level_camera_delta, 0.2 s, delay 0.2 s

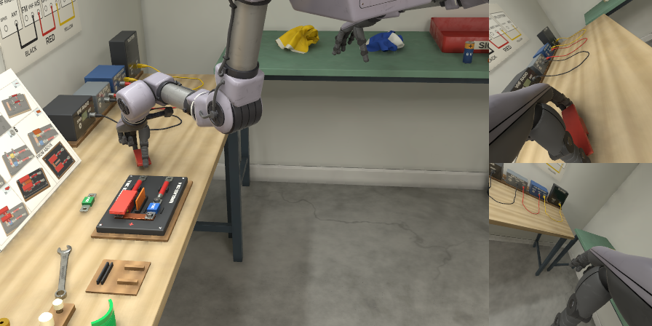R 318 521 1737, 0 100 0, -64 0 77, 96, tips 15 -12 123, 26 105 124, 5 106 125, -16 106 122, -40 102 103. L -295 676 1384, 0 100 0, 33 0 -94, 90, tips 14 6 125, 25 -99 126, 5 -99 126, -11 -40 65, -27 -37 58. Base. Camera 704, -1 46 89, 100 3 0

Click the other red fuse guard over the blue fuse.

L502447494500501500484t501487502i500503500m500505500r500500496l500500496
